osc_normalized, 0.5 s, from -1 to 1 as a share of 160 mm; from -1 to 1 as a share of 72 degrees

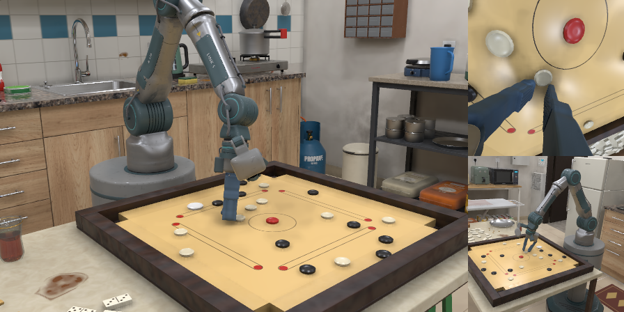R 412 -349 782, -2 -27 -96, 34 -91 25, 21. Base. Camera 752 -1373 1214, -29 92 -26, 95 30 -2

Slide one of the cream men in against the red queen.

[0.259, 0.086, -0.005, 0.001, 0.003, -0.026, 0.54, 0.000, 0.000, 0.000]
